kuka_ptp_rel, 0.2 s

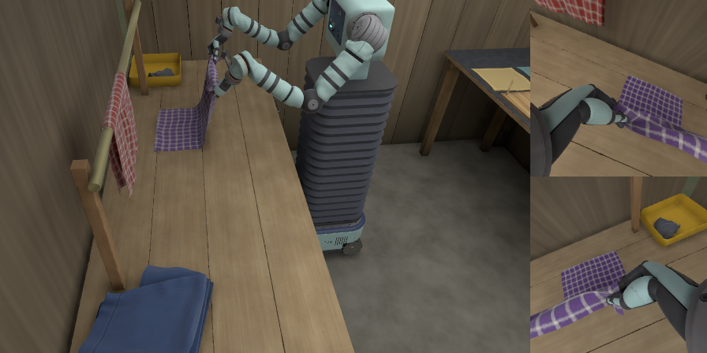R joints 35 12 -1 91 62 -110 117, 560 -145 1074, 12 77 -62, 64 -54 -55, 0, tips 14 31 105, 18 42 105, 4 36 104. L joints 35 12 -3 91 62 -109 117, 560 135 1072, 11 -77 -62, -64 -54 55, 0, tips 14 -40 105, 20 -45 106, 4 -36 104. Torso joints 399. Base. Camera 624 1588 1893, -14 -74 -66, -99 15 4

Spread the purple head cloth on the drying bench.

R: PTP_REL {A1 -1.96, A2 1.16, A3 -1.74, A4 1.41, A5 2.14, A6 -1.06, A7 2.48}
L: PTP_REL {A1 -1.59, A2 -0.37, A3 -0.11, A4 0.87, A5 2.00, A6 -2.93, A7 1.74}
